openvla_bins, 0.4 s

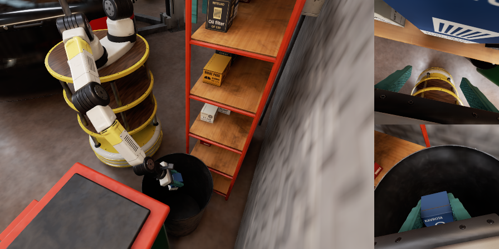R -41 292 1079, 56 42 72, 27 73 -63, 49. L 57 -492 918, 0 66 75, -42 68 -60, 110. Camera 1508, 0 -66 -75

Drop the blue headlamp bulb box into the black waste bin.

127 144 144 127 128 130 102 128 128 128 128 128 128 255
